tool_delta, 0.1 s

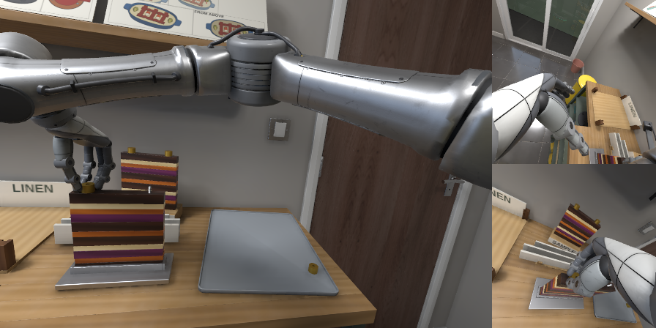R -319 172 459, 0 100 -1, 18 1 98, 8, tips 17 38 133, 24 57 133, 7 69 136, -11 61 131. L -373 17 161, -12 59 80, 86 -34 38, 104, tips 9 10 133, 25 -112 135, 7 -113 135, -11 -113 131. Base. Camera 386, 2 21 98, 100 -9 0

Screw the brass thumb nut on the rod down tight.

R497503500500500501492t502526489i499496498m499481492r500498500 L500504500500500500500 B500500500
